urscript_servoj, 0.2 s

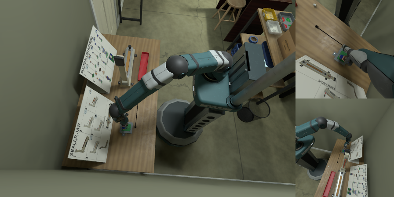R joints -34 62 70 48 -141, 592 325 985, 60 -4 -80, -80 6 -60, 0, tips 64 96 80, 23 80 105, 4 84 111. Torso joints 816. Base. Camera 422 592 1987, -1 -41 -91, -99 -15 7
servoj([-0.6014, 1.0736, 1.2252, 0.8419, -2.4673])
rq_move(255)
set_thumb([0.064, 0.096, 0.080])
set_index([0.023, 0.080, 0.105])
set_middle([0.004, 0.084, 0.111])
set_torso([0.816])
set_base([0.000, 0.000, 0.0000])

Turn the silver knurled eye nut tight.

servoj([-0.5952, 1.0899, 1.2196, 0.8316, -2.2599])
set_thumb([0.064, 0.095, 0.080])
set_base([0.000, 0.000, 0.0002])
